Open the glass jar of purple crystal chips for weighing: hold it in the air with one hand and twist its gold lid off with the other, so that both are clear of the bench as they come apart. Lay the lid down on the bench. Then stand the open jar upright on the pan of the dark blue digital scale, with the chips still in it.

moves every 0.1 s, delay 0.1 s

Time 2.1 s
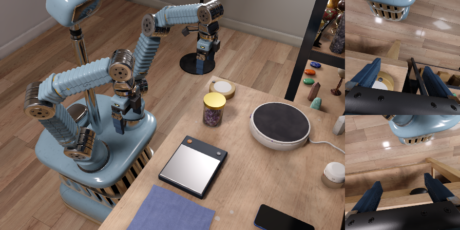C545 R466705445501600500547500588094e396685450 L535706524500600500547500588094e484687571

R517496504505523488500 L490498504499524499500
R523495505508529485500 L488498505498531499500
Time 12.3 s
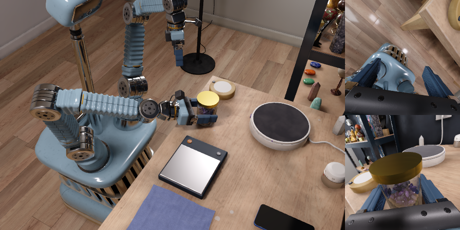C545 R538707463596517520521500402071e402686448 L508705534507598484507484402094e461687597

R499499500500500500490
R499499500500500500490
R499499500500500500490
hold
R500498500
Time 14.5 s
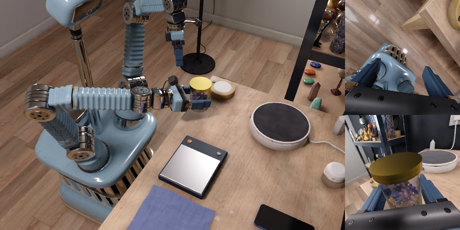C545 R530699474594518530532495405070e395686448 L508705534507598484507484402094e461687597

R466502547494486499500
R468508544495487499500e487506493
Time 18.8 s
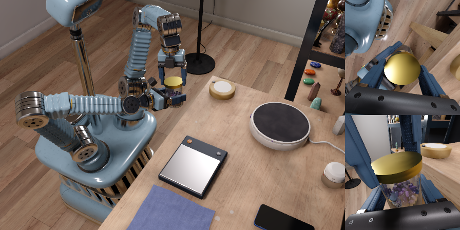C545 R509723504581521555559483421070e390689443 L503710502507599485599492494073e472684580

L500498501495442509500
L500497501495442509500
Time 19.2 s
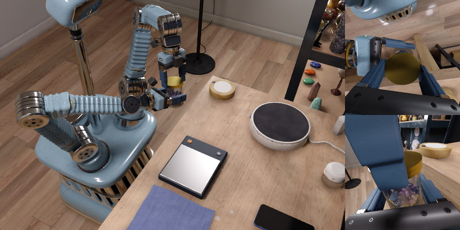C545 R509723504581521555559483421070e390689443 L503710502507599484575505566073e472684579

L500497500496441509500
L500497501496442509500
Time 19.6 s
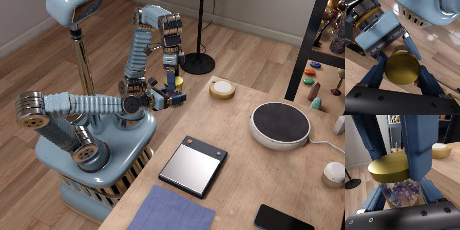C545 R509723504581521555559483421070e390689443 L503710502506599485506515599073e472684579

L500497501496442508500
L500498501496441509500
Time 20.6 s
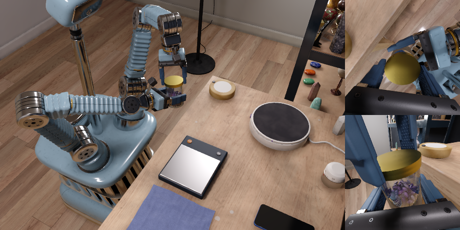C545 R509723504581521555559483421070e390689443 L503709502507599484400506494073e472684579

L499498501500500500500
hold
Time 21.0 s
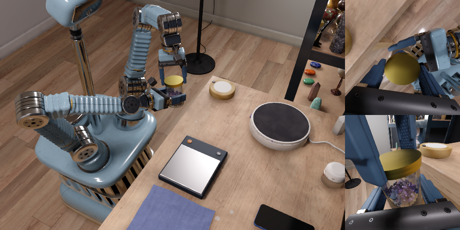C545 R509723504581521555559483421070e390689443 L503709502507598484401506492073e472684579

hold
hold
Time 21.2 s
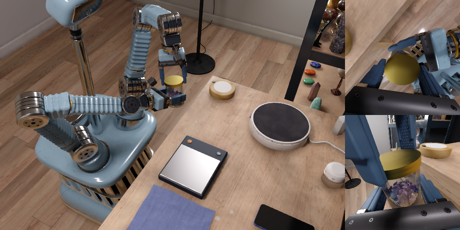C545 R509723504581521555559483421070e390689443 L503709502507598484401506492076e472684579

L499499501
L499499501498500499500
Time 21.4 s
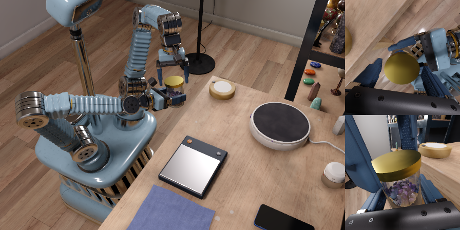C545 R509723504581521555559483421070e390689443 L503709502507598484401506492088e472684579

R499498501501500500500 L499499500495500498500
R499498502502500500500 L500498499489500497500
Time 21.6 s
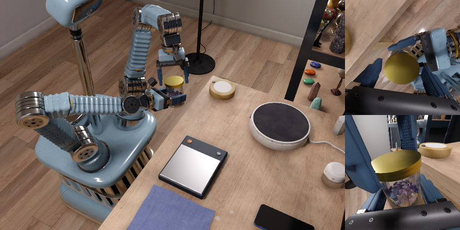C545 R509723504581521555559483421070e390689443 L503709502507598484401506492088e471684580

R498498502503500501500 L501497498482499495500
R498498503504500502500 L501497498476499494500
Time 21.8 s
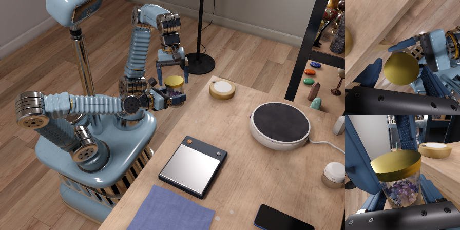C545 R509723504581520556559484421070e390689443 L503710502509597478401507491088e470685583

R498498503505500502500 L500497498472499495500
R498498503505500502500 L499496498470500496500e477515548
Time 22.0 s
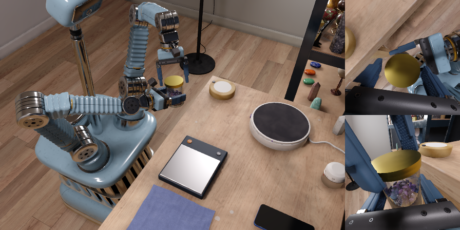C545 R508723504580520556559487420070e390689443 L504709501513592464401510489088e466686590

R498498503505500502500 L499495498469500498500
R498498503505500502500 L498494498469501500500
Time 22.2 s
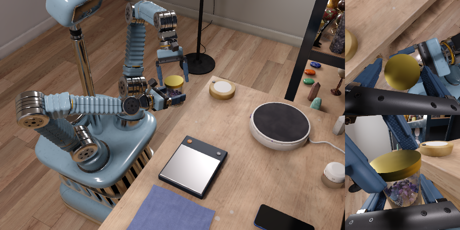C545 R508723505580519557559491420070e390689443 L504709501515583447401510487088e461688599

R498498503505500502500 L499494499470501502500
R498498503505500502500 L499494500474502503500
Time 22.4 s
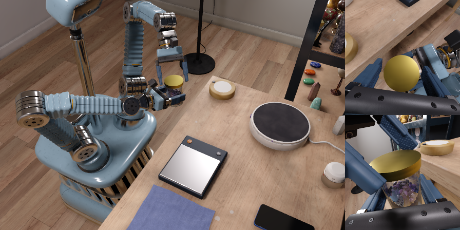C545 R508723505580518557559494420070e390689443 L503708500515571431401507486088e458692607

L498495500481502502500
R499498501502500501500 L498497500488502502500
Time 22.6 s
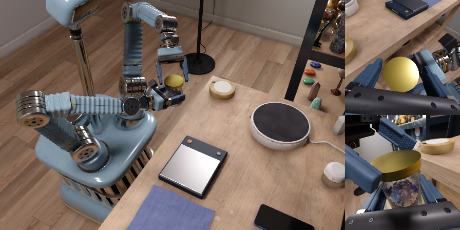C545 R508723506580518558559498419070e390689443 L503707500513557419401503486088e456696614

hold
L499498500
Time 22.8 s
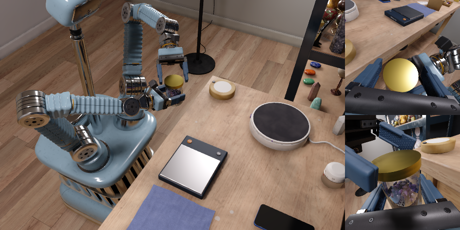C545 R508723506579517558559499419070e390689443 L503707500511550414401500487088e456698617

hold
hold
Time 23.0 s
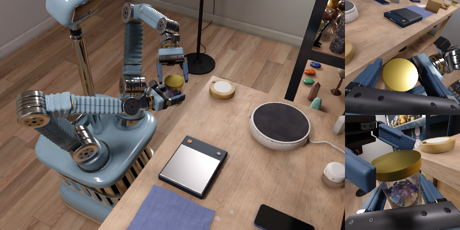C545 R508723506579517558559500419070e390689443 L503707500511548413401500488088e456698617

hold
hold
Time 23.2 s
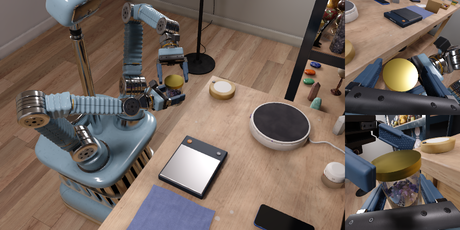C545 R508723506579517558559500419070e390689443 L503707500511548413401500488088e456698617

L500499501
L501499501500500500460
L500499501500500500460
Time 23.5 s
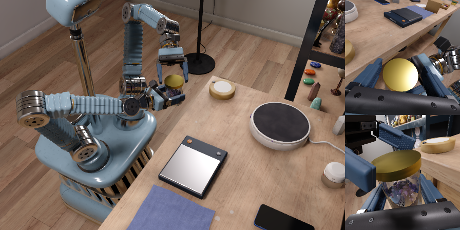C545 R508723506579517558559500419070e390689443 L503707500511548413401500488088e456698617

L499498500500500499460
L499498500500500499490
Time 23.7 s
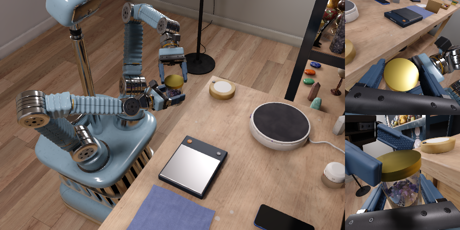C545 R508723506579517558559500419070e390689443 L504707501511548413401500488074e456698617

L499498500500500500490
L499496501500500500490
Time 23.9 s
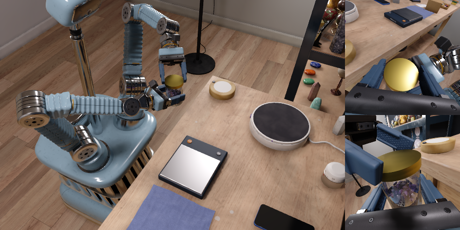C545 R508723506579517558559500419070e390689443 L504707500511548413401500488073e456698617

L499493501
L499488500
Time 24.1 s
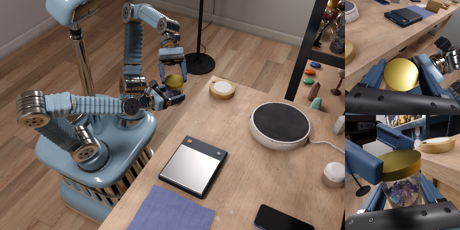C545 R508723506579517558559500419070e390689443 L504707501511548413401500488073e456698617

R499498500 L499485500
L499486500
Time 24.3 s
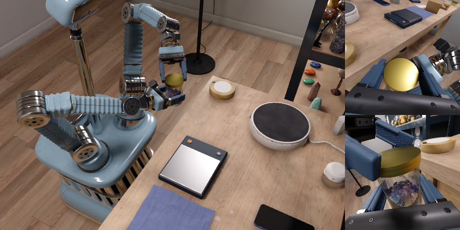C545 R508723506579518558559500419070e390689443 L504705501511548413401500488073e456698617

L499489500
L499493500
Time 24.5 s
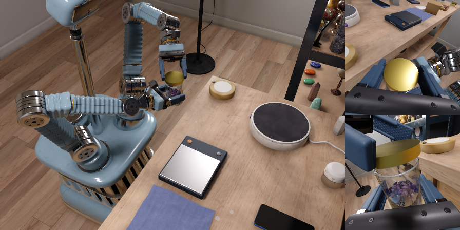C545 R508723506579517558559500419070e390689443 L504702501511549413401500488073e456697616

hold
hold
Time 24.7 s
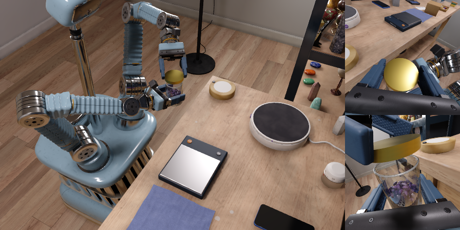C545 R508723506579517558559500419070e390689443 L504701501511548413401500487073e456697615

hold
R496497496500501500500 L503497496500499500500
R491497491500502500500 L508494490
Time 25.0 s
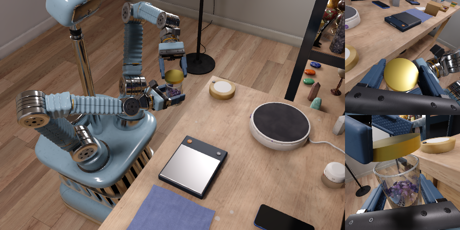C545 R508723506579517558559500419070e390689443 L504701501511548413401500488073e456697616

R484496483500503500500 L515493480500498500500
R478496475500505500500 L522493471500497500500
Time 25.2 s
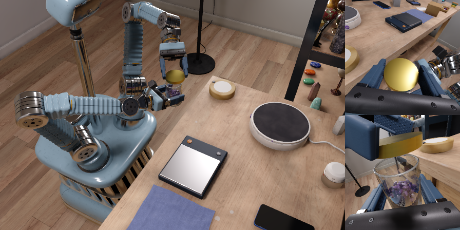C545 R506723505580518557558500419070e388690442 L505700499512548413401500487073e457696614

R473492465500508500500e461531468 L527498461500496500500
R472488459500510500500e466548448 L529503454500496500500
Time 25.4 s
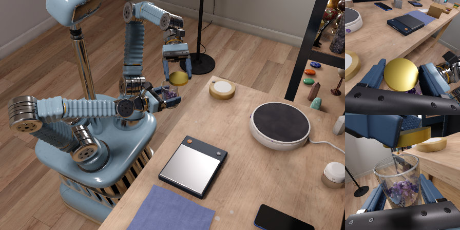C545 R503723500582518555556500417070e383693439 L509699494513549414401500485073e460693609

R478481453500512500500e479557437 L530509450499495499500
R486478451500514501500e489551447 L530514449499495499500
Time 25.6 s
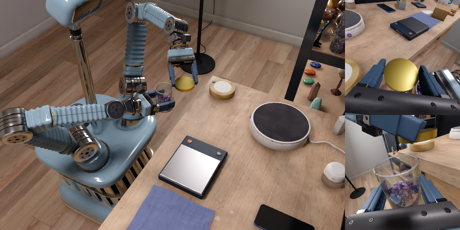C545 R497721492585518549550500413070e375701431 L515700485515549414401500483073e464689601

R497471449500516501500e493532471 L527518455499495500500
R504465449500517500500e493512492 L522520462499496500500
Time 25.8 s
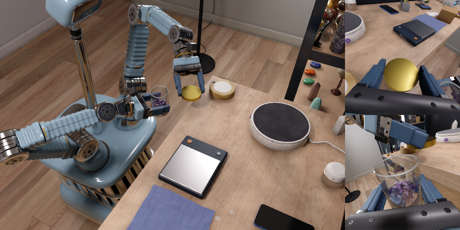C545 R494717483589518542542500409070e373712419 L521703475518549415402500480073e468687592

R510461448500519500500e495498504 L516520473499497499500
R513461446500519500500e498490511 L511520482499498499500
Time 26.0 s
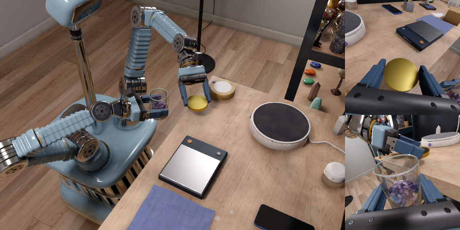C545 R495711473593519532532500405070e371715417 L525707467520549415403500477073e471685585

R516467446500519500500e501486514 L505517492
R518473444500518500500e503484515 L502512497500499500500
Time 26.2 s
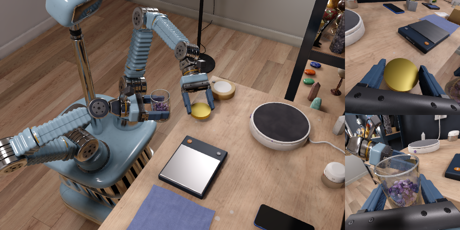C545 R497704462596519520520501402070e371714418 L528711463521548415403500476073e473685581

R521480441500517500500 L500507500
R523486440500516500500 L500503500
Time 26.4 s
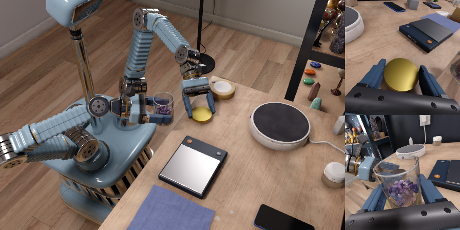C545 R500699452598519508508501400070e371711420 L528714462522548415403500475073e474685580

R524491439499516500500
R524494440499516500500
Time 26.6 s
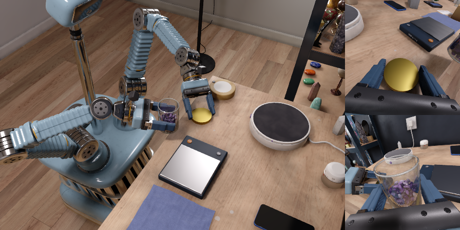C545 R505697440598520498498501400070e373708423 L529715462522548415403500475073e474685580

R524496440500515500500
R523496442500514500500
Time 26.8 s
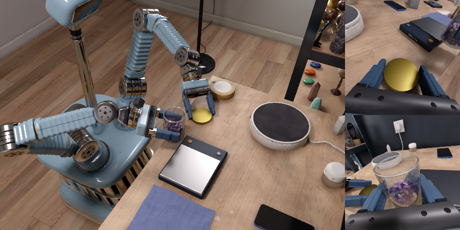C545 R509696428597520488488501401070e375704426 L529715462522548415403500475073e474685580

R520496449500513500500
R516496459499511500500
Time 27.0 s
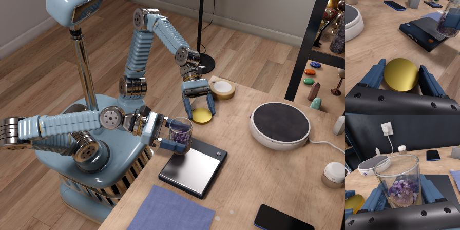C545 R514696417596520479479501402070e379700429 L529715462522548415403500475073e474685580

R511496473499507500500
R507496482499505500500
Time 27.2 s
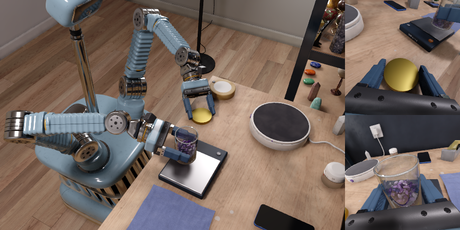C545 R517696408594521472471501404070e384696432 L529715462522548415403500475073e474685580

R503496492
hold
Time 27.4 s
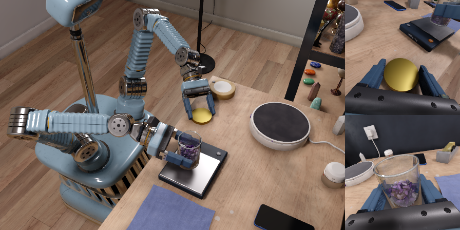C545 R519696404593521469468501405070e386695434 L529715462522548415403500475073e474685580

hold
hold
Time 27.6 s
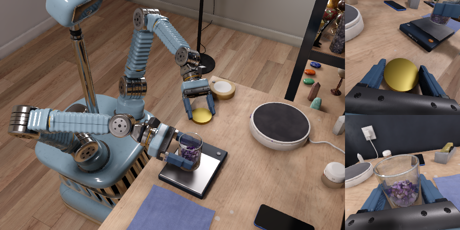C545 R519696403592521468467501406070e387694435 L529715462522548415403500475073e474685580

hold
hold
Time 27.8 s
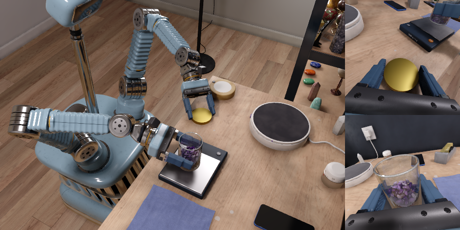C545 R519696403592521468467501406070e387694435 L529715462522548415403500475073e474685580

R500498502
R501498502
hold
